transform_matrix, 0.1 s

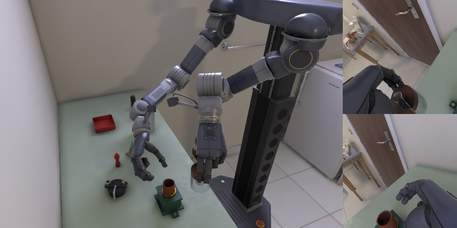R 571 170 977, -36 74 -57, 90 44 0, 56, tips 15 11 124, 24 82 125, 6 82 125, -10 40 66, -22 39 60. L 495 313 1077, -1 0 -100, -48 -87 0, 48, tips 15 -15 124, 24 -79 125, 6 -77 125, -10 -43 56, -22 -42 51. Base. Camera 796 709 1575, -38 -75 -54, -89 45 1
right matrix: -0.250 0.898 -0.361 0.571 0.514 0.439 0.737 0.170 0.821 -0.001 -0.571 0.977; gripper: 0.056; thumb: 0.015 0.011 0.124; index: 0.024 0.082 0.125; middle: 0.006 0.082 0.125; ring: -0.010 0.040 0.066; little: -0.022 0.039 0.060
left matrix: 0.875 -0.484 -0.005 0.495 -0.484 -0.875 -0.002 0.313 -0.004 0.004 -1.000 1.077; gripper: 0.048; thumb: 0.015 -0.015 0.124; index: 0.024 -0.079 0.125; middle: 0.006 -0.077 0.125; ring: -0.010 -0.043 0.056; little: -0.022 -0.042 0.051
base: 0.000 0.000 0.000

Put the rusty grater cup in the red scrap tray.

right matrix: -0.250 0.898 -0.361 0.571 0.514 0.439 0.737 0.169 0.821 -0.001 -0.571 0.977; middle: 0.006 0.083 0.125; ring: -0.010 0.040 0.065; little: -0.021 0.039 0.059
left matrix: 0.788 -0.615 -0.002 0.488 -0.615 -0.788 -0.001 0.326 -0.001 0.002 -1.000 1.081; gripper: 0.033; thumb: 0.018 -0.045 0.117; index: 0.022 -0.063 0.122; middle: 0.006 -0.064 0.121
